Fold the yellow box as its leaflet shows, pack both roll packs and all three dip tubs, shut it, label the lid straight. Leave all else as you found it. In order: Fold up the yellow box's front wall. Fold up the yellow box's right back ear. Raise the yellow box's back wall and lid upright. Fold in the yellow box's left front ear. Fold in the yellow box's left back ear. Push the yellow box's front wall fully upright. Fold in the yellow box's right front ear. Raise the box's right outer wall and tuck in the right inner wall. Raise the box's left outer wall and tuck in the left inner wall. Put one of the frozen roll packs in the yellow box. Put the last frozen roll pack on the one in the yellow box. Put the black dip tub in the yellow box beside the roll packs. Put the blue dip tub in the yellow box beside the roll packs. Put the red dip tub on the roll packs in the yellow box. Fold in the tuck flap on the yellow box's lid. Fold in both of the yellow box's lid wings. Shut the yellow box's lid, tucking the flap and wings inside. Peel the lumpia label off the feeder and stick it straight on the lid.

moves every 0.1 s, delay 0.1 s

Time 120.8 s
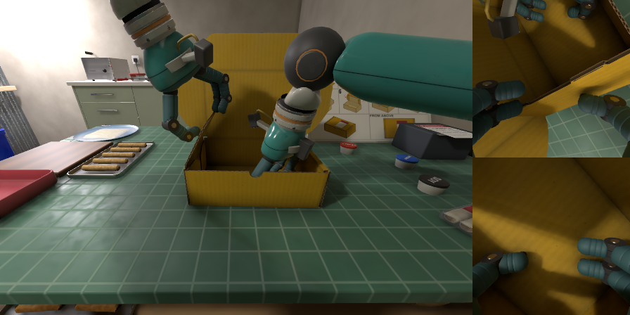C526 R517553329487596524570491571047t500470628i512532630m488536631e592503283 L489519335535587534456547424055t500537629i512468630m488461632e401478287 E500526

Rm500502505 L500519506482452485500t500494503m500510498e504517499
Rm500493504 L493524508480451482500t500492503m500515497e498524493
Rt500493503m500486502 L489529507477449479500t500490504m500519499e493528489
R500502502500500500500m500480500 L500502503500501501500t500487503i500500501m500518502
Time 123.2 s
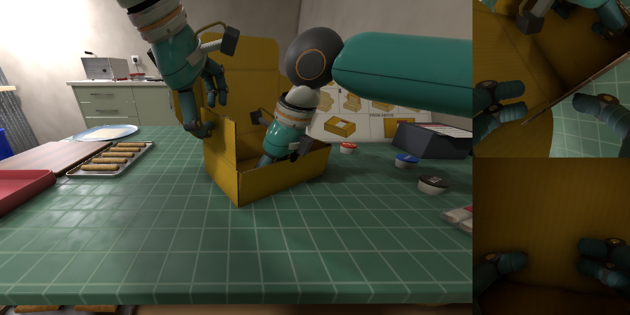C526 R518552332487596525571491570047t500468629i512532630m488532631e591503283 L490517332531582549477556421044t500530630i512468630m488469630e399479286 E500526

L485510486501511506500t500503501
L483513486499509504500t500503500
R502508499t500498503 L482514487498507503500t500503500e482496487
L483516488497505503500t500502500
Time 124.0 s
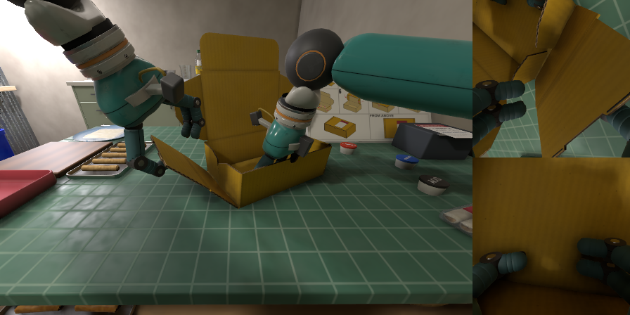C526 R518553332487596525571491570046t500469629i512532630m488532631e591503283 L476530321531587539456549425048t500533630i512468630m488468631e386479276 E500526

L490521493497503501500
L492518495497502501500
L495514496498502501500
L497508498
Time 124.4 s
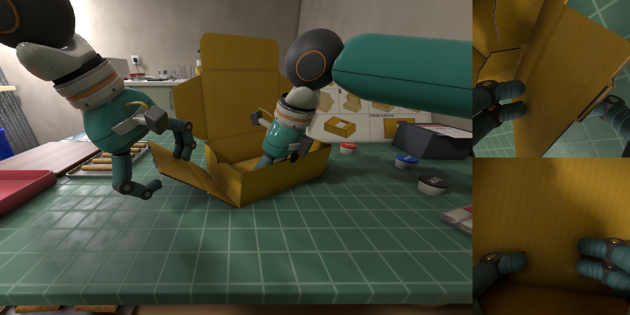C526 R518553332487596525571491570046t500469629i512532630m488532631e591503283 L473538318531589535452546425048t500533630i512468630m488468631e384481273 E500526

L499504500499500500500
hold
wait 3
L500500500
L500499500
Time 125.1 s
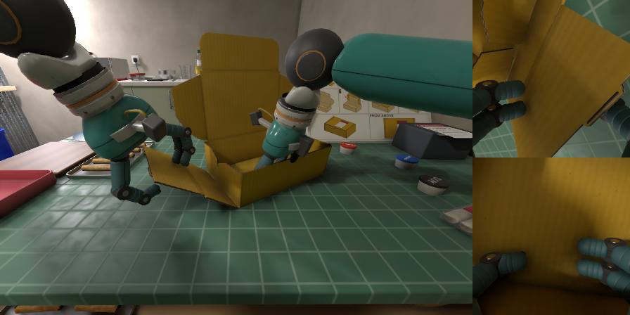C526 R517553332487596525571491570046t500469629i512532630m488532631e591503283 L472539318531589534452545425048t500533630i512468630m488468631e384482273 E500526

hold
hold
hold
R501503500
R501498501t500504502i500496500m500496500
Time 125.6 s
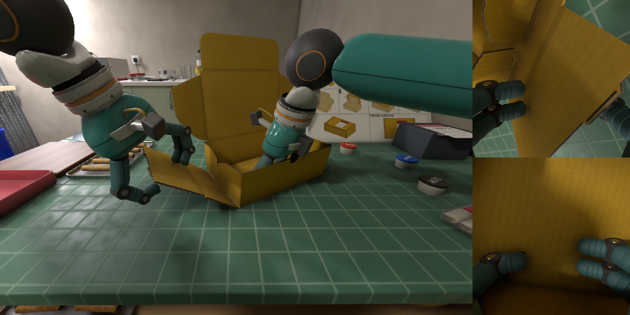C526 R518553332487596525571491570046t500469629i512532630m488532631e591503283 L472539318531589534452545425048t500533630i512468630m488468631e384482273 E500526

R500491503t500505501i500495500m500495500
R501480506t500505499m500495500 L500499500
R506464510t500500499i500499500m500499500
R514454516500501501500t500503498i500498499m500498499 L500499500
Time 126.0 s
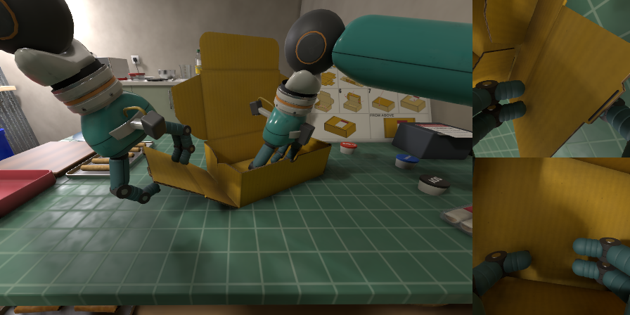C526 R519543335488596526571490570037t500473630i512528630m488527630e591498285 L472538318531589534452545425048t500533630i512468630m488468631e384481273 E500526

R526463525500504504500t500501500i500497500m500498500e515477502
R536479533500507507500t500502499i500497499m500497499 L500500500
R542492537501509509500t500506497i500494498m500494498 L500500500
R541502536501510510500t500500499i500499500m500499500 L500500500
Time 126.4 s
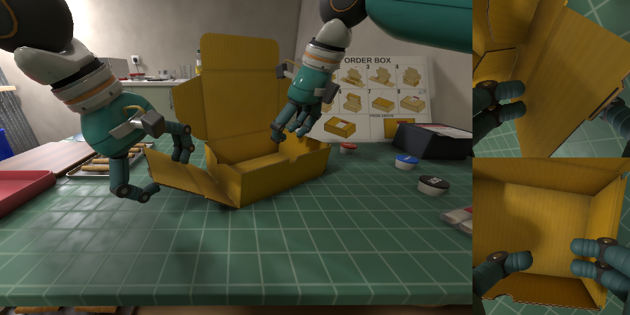C526 R533532348482594528578496563032t500475628i512524629m488524630e599492284 L472538318531589534452545425048t500533630i512468630m488468631e384481273 E500526

R529514525502509507500t500503500i500497500m500497500 L500499500
R514526512503507503500t500497502i500502502m500502502 L500499500
R504531504503505502500m500502501 L500499500
R501531501502505501500t500502501i500497501m500497501 L500499500
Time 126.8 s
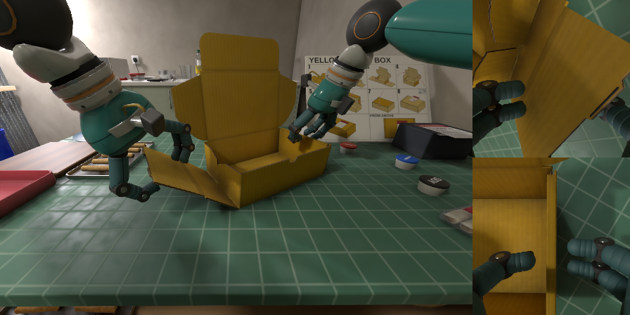C526 R541542356478592533584501554031t500475629i512524630m488524630e602497280 L472538318531589534452545425048t500533630i512468630m488468631e384481273 E500526

R500521500t500505500i500495500m500495500
R500509500 L500499500
R500503500t500504500i500495500m500495500
Ri500495500m500495500 L500499500
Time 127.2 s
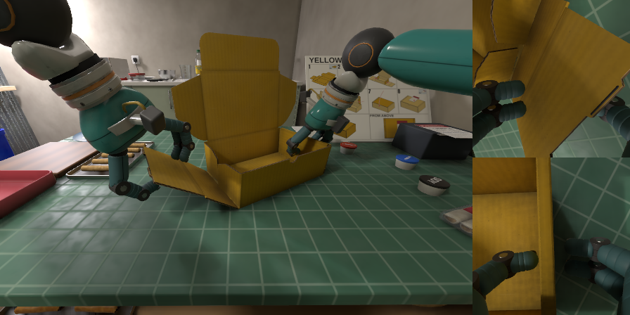C526 R541547356479591534586501552022t500480629i512519631m488519630e601500279 L472537318531589534452545425048t500533630i512468630m488468631e384481273 E500526

R500502499t500502500i500495500m500495500
Rt500503500i500495500m500495500 L500499500
R500501500t500503500i500495500m500495500
Rt500504500i500495500m500495500 L500499500
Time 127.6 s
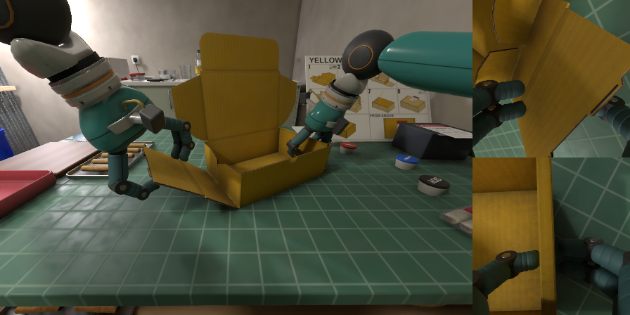C526 R541548356479592534586500552013t500483629i512513631m488513631e601500279 L472537318531589534452545425048t500533630i512468630m488468631e384480273 E500526

R500501500t500504500i500495500m500495500 L500499500
R500501500t500504500i500495500m500495500 L500499500
Rt500499500i500499500m500495500
R500502500t500505496i500495497m500495497
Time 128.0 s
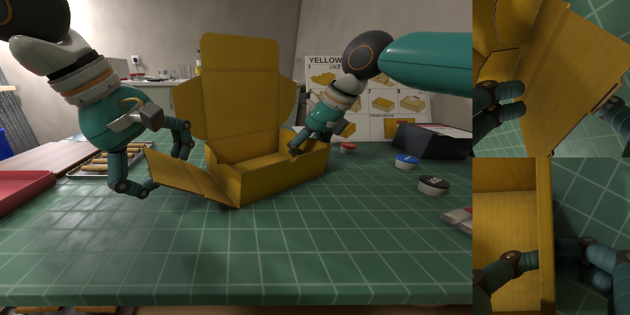C526 R541548356479591534586500552007t500485630i512510631m488509631e601500279 L472536318531589534452545425048t500533630i512468630m488468631e384480273 E500526

Rt500512491i500490493m500491493 L500500500
Rt500518488i500486491m500487491
Ri500488492m500488492
Rt500517489i500486492m500487492
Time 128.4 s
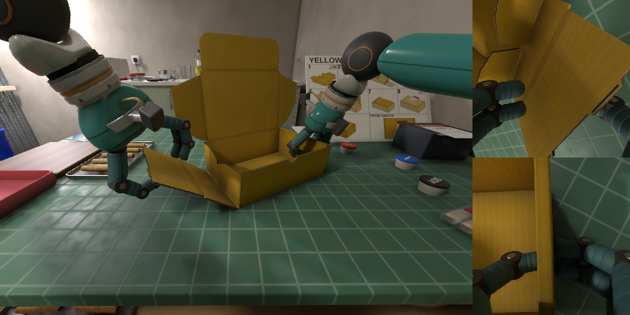C526 R541548356479592534586500552004t500487628i512508630m488508630e601500279 L472536318531589534452545425048t500533630i512468630m488468631e384480273 E500526

Rm500486492
Rt500517489
R500500498500501500500 L498500501500501500500
R500500494500504500500 L495500503500503500500
R499501489500506501500 L492500505500506500500
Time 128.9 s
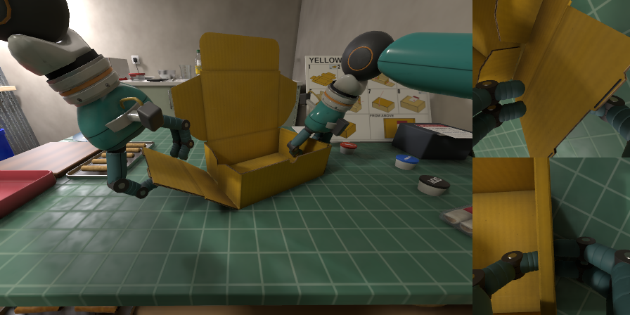C526 R541548354480591535587500549004t500487629i512508630m488508630e602501278 L471536318531589533451545426048t500533630i512468630m488468631e383479272 E500526

R499501486500508501500e507501494 L490500506500508500500
R499501483500509500500 L488500506500509500500
R498501482500510500500 L488500507500510500500
R497501482499510500500 L489501508499510500500
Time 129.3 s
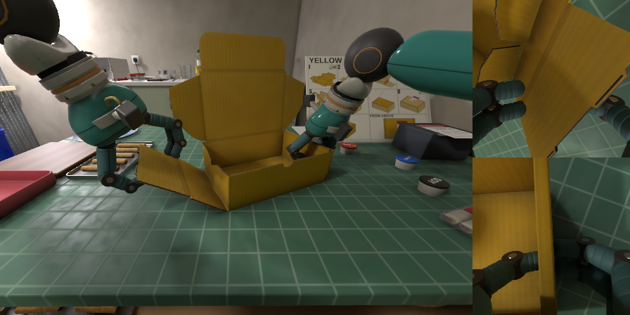C526 R541548348485591538593500537004t500487629i512508630m488508630e604502275 L466536321535589529441546433048t500533630i512468630m488468631e380477269 E500526

R497501482499510500500 L489500509499510500500
R497501481500510501500 L489500508500510500500
R497501481500510501500 L490500508500510500500
R496501481499510500500 L491500509500510500500
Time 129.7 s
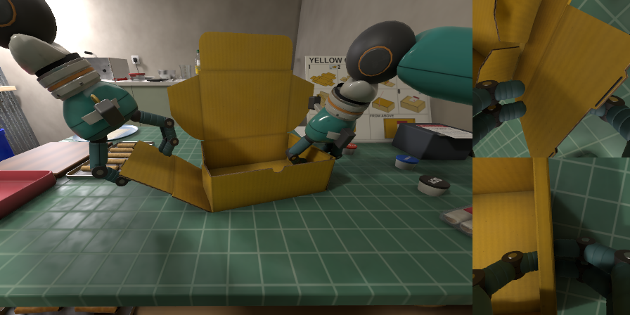C526 R540548340490591540597501522004t500487629i512508630m488508630e605505273 L462536325539589523431545443048t500533630i512468630m488468631e378475268 E500526

R495501482499509500500 L492500509500510499500
R495501482500509500500 L492500509499510499500
R495502482500510500500 L493500509500510500500
R496502484499509500500 L494500508500509500500
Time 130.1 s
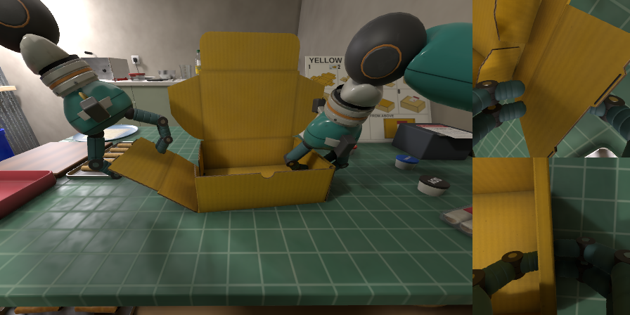C526 R538548332497591541600500508004t500487629i512508630m488508630e604509271 L458536329543589517424546454048t500533630i512468630m488468631e379475268 E500526

R496501487499506501500 L495500506500507500500
R498501491500504500500 L497500504500504500500
R499501496500502500500t500516489m500485490
hold
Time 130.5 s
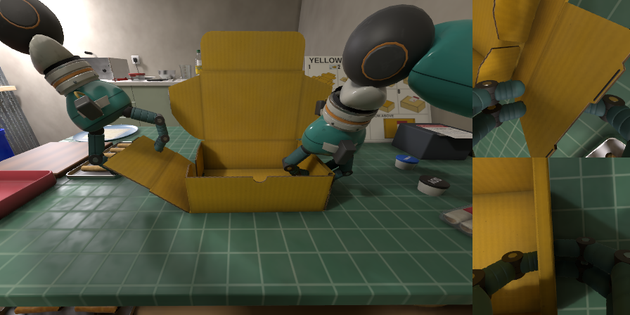C526 R537548328499591541600501501004t500487629i512508630m488508630e602510271 L457536331544589514421546459048t500533630i512468630m488468631e379476269 E500526

hold
Rt500509495i500492496m500492495
Rt500501500i500499500m500499500
R499500500t500498500i500501500m500501500 L501500500
R499499501500499500500t500497500i500503500m500503500e501496502 L501500499501500501500
R499498501t500496500i500504500m500504500 L501499499
R500497501t500500499i500500499m500500499
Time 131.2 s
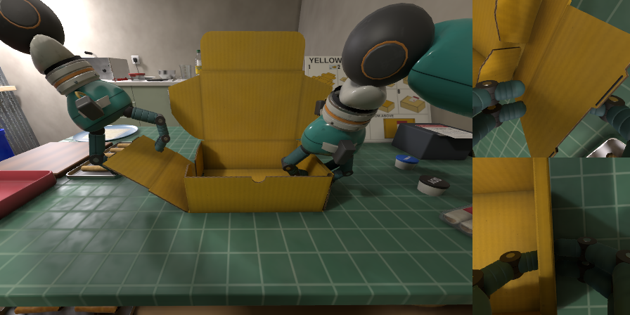C526 R537548328499591541600501501009t500485629i512510630m488510631e603509271 L457536330543589515420545460048t500533630i512468630m488468631e379475269 E500526

R500497500500499500500t500493500i500509500m500509500 L501499500
R499495500500498500500t500486501i500517500m500517500 L501499500501500500500
R498485499500495502500t500483502i500520500m500520500
R496474499499489503500t500488500 L500500499
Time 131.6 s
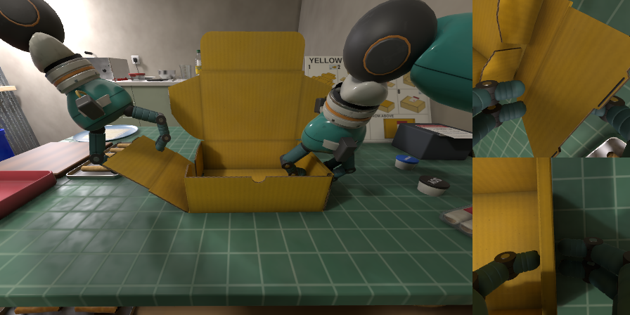C526 R536546327497591540600501504029t500475630i512521631m488521631e603508272 L458536330543589515420546460048t500533630i512468630m488468631e379475269 E500526

R486470499497480501500 L501500499
R474472501496473498500i500503500m500503500 L501500499501499500500
R461482504497468493500
R454497505498466489500 L500499500
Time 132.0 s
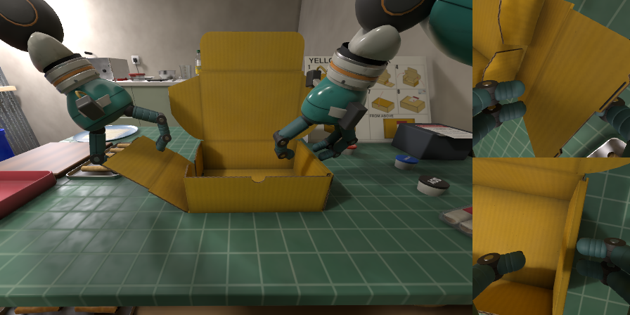C526 R528533328486593534593501536048t500466629i512532630m488532630e599501280 L458535330543589517421546460048t500533630i512468630m488468631e379475269 E500526

R466521504499476492500e474497517 L501499500
R485540502499490496500 L501499499501500500500e500496501
R497544500500497499500
R500537500 L501498500
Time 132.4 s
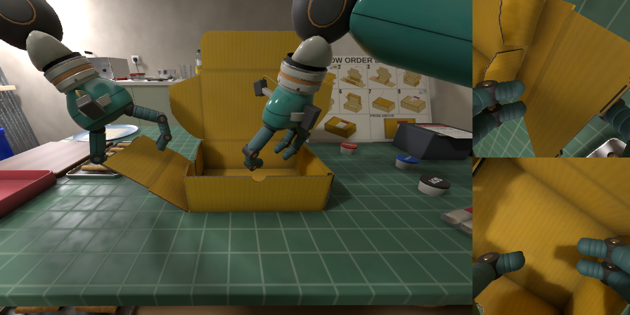C526 R516544329487595527578493562048t500466629i512532630m488532630e591503283 L458535330543589517421546460048t500533630i512468630m488468631e379474269 E500526

R500527500 L501500500501500500500
R500518500 L501500500
R500511500
R501513499
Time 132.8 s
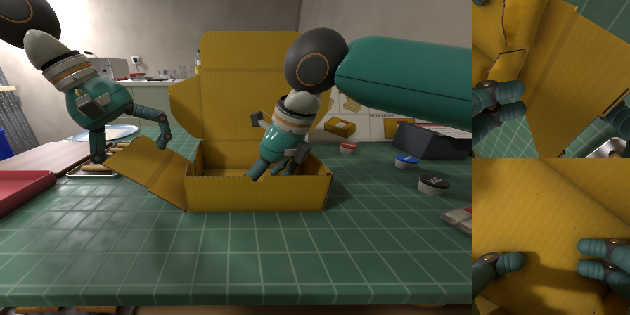C526 R516553329486595529578493562048t500467628i512532630m488532629e591507281 L459535330543588519421547461048t500533630i512468630m488468631e379474269 E500526

R501513500t500500502m500499502
Rt500500503m500499503 L500500501
Rt500500504
Rm500498504
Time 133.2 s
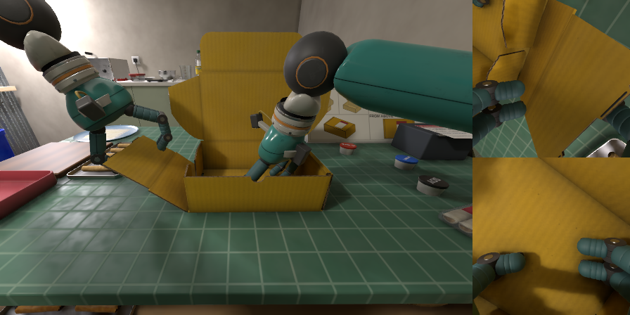C526 R515553329485595529578493562048t500468628i512532630m488533629e591507281 L459535330543588518421547461048t500533630i512468630m488468631e379474269 E500526

R502513500t500499504
R502513500t500499505m500498505
Rm500498505
Rt500499505 L500499502
Rm500498504
Rt500498504
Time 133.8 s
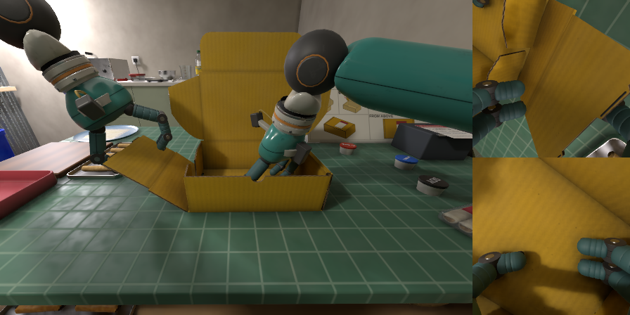C526 R515553329485595529578493562048t500468629i512532630m488533630e591507281 L459534330543588518421547461048t500533630i512468630m488468631e379474269 E500526

hold
hold
Rm500497504 L503495503
L506490503501499499500
R501516500 L509486502502499498500
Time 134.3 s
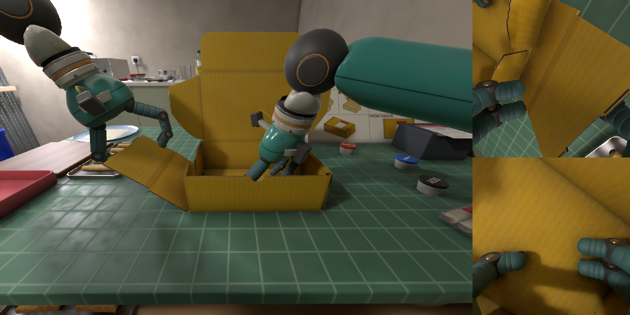C526 R516553329486595529578493562048t500467629i512532630m488532630e591507281 L460532330543588519421547461048t500533630i512468630m488468631e379473269 E500526

Rt500498504 L512483502502499498500
L516482502502498498500
R501517500 L519483502502498498500
Rt500497504 L520484502502498498500
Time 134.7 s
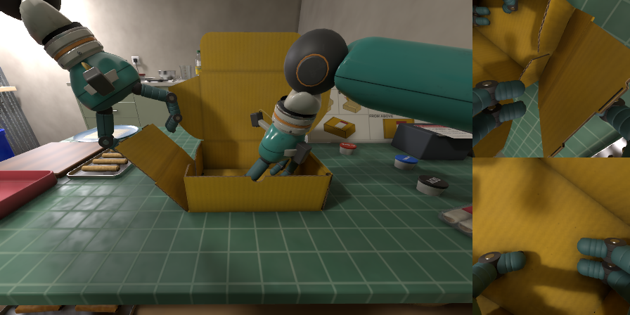C526 R516553329486595529578493562048t500467629i512532630m488532631e591507281 L467524330545586523424551460048t500533630i512468630m488468631e381471272 E500526

L522487501502498499500
L524490501502498500500
L525492502501498500500
L526494502501498500500
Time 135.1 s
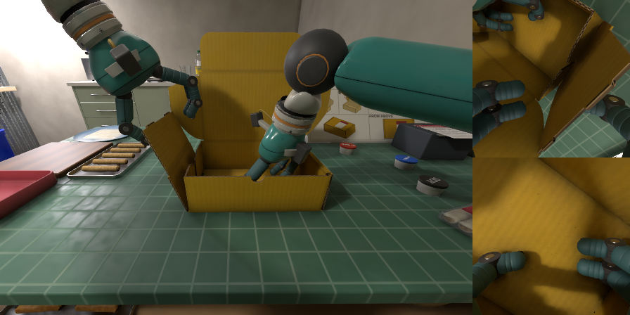C526 R516553329486595529578493562048t500467629i512532630m488532631e591507281 L477519330546585527425553460048t500534630i512468630m488468631e386471277 E500526

L526497501501498501500
Rm500498503 L525499501t500499499e518499515
L523502501
L519504501
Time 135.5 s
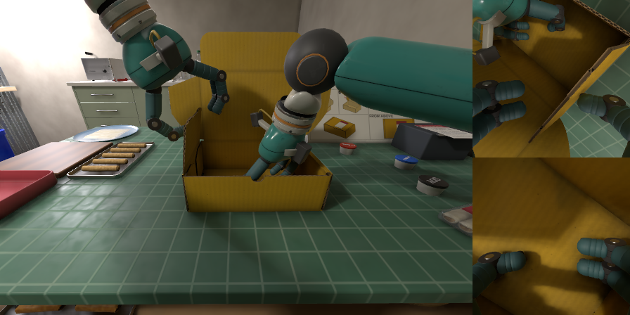C526 R516553329486595529578493562048t500467629i512532630m488532631e591507281 L488518330544585528425552459048t500534629i512468630m488468631e394472284 E500526

Rt500498503 L514503501
L508502502
hold
hold
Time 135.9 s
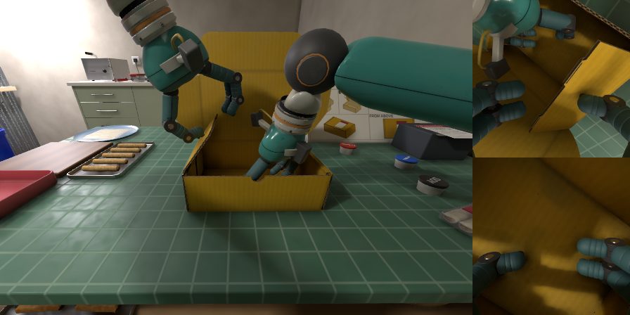C526 R516553329486595529578493562048t500467629i512532630m488532630e591507281 L492519329544585528425552459048t500534629i512468630m488468631e397473286 E500526

Rt500499503
L501502502500498500500
L505506501499493501500
L509510500497485501500t500499501
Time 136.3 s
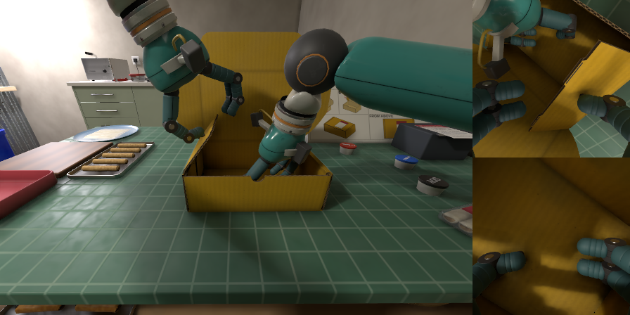C526 R516553329486595529578493562048t500467629i512532630m488532630e591507281 L493519330542585530427552455048t500533629i512468630m488468631e398473286 E500526

Rt500500503 L506511502493475497500
L500510504489466492500t500499502
L495508506486460489500t500500502
L492507507485458487500e499511497
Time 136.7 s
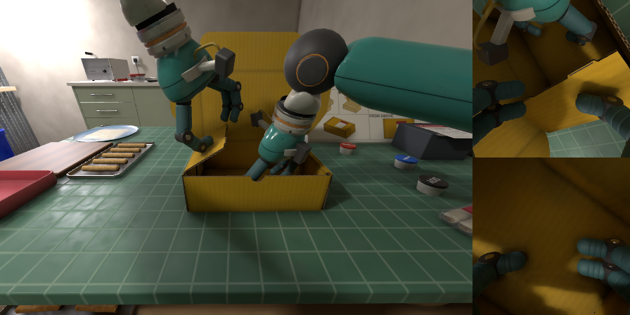C526 R516553329486595529578493562048t500467629i512532630m488533630e591507281 L493523330536587534462547420046t500532630i512468630m488468631e401478287 E500526

Rm500498503 L491508506484457486500t500501502
L490508504484458485500t500502501
Rt500501502 L490510501483459484500
L490510501482459484500
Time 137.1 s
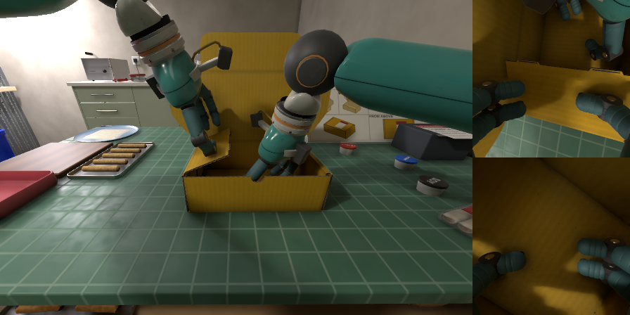C526 R516553329486595529578493562048t500468629i512532630m488533630e591507281 L489526331534587534528525407047t500533631i512468630m488468631e399484285 E500526

L491511500481460483500e493516490
Rt500501503 L493512498481462482500t500501501e491517488
L494513497480463480500e490520485
L495514497481464480500
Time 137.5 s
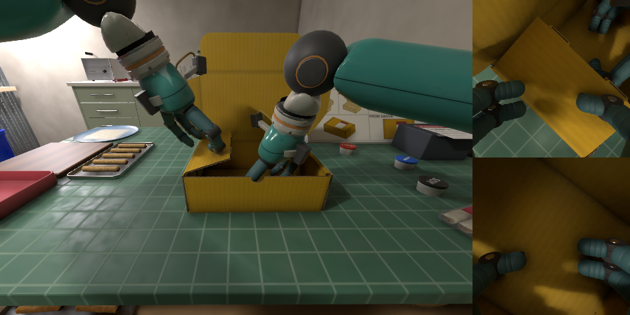C526 R515553329486595529578493562047t500468629i512532630m488533630e591507281 L485530330541586529576485437047t500533631i512468630m488468631e395492279 E500526

L496513497484467483500t500498500i500502500m500502500
Rm500497504 L498512498487471487500t500495498i500505499m500505499
L500512500490474490500t500491497i500507498m500507498
L501512500492477493500t500494497i500505499m500505498
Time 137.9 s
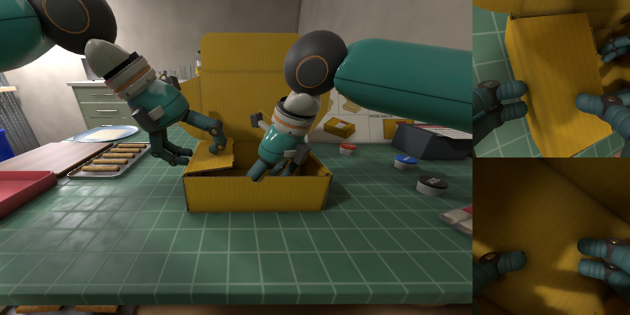C526 R515553329486595529578493562047t500468629i512532630m488533630e591507281 L485535328547583532588457482041t500530629i512471630m488472630e393501273 E500526

L500512500495482498500t500501500i500499501m500498501
Rm500496504 L502511500498488504500
L503511501500494510500t500504502
L502510502501498514500t500501502i500504501e521508511
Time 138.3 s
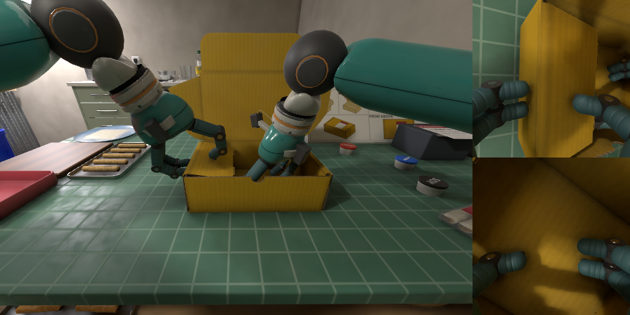C526 R515553329486595529578493562047t500468629i512532630m488533630e591507281 L485539328537586536592460502042t500530629i512471630m488470631e397504274 E500526

L501509503502499514500t500496500i500503499m500503499e524512509
L500509502501499514500e523511507
Rt500501502 L499508502500500513500i500502499m500504499e519504508
L498509502500500512500
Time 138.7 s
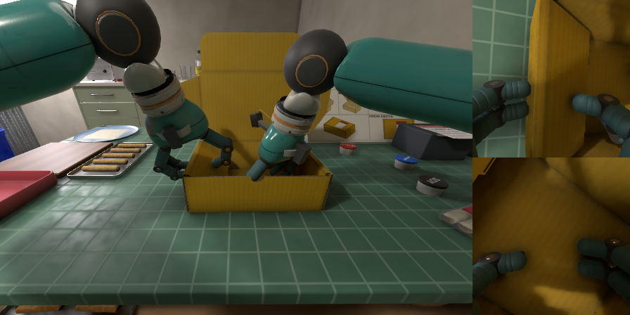C526 R515553329486595529578493562047t500468629i512532630m488533631e591507281 L484542328518591538598479502037t500528629i512474630m488472630e407508278 E500526

Rm500496503 L498509502500500510500t500498500
L498509502500500509500t500498500
L497508502500500508500i500501500m500501500
L496507502501500506500t500498500m500501500
